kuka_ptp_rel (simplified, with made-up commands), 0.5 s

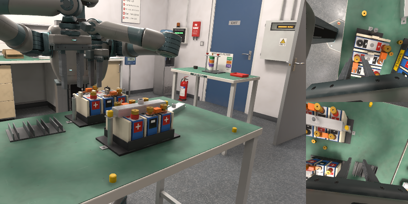R joints 111 32 -97 101 -72 91 -127, 584 -140 203, 0 0 -100, 26 -97 0, 44. L joints 93 11 -74 138 -76 99 -110, 322 11 147, 0 0 -100, 85 53 0, 34. Torso joints 649. Base. Camera 1440 -287 378, -85 46 -26, 47 88 5

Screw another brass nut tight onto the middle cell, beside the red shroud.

R: PTP_REL {A1 -0.05, A2 -0.01, A3 -0.02, A4 -0.01, A5 -0.04, A6 -0.03, A7 0.00}
L: PTP_REL {A1 4.98, A2 13.66, A3 -1.59, A4 -1.11, A5 3.85, A6 -1.83, A7 3.86}
L: GRIP(42.4)
